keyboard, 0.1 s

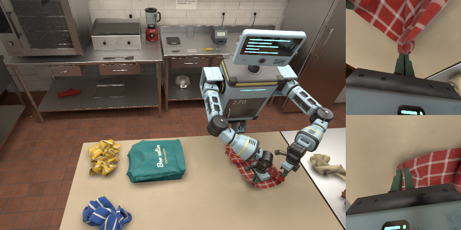R 525 1127 679, 0 100 -3, -30 3 95, 8. L 697 1083 699, 1 100 -9, 79 5 61, 2. Base. Camera 2004, 2 67 75, 100 -3 0

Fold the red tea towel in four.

R> a1 r11 w1 x4 L> r7 w1 q4 x2
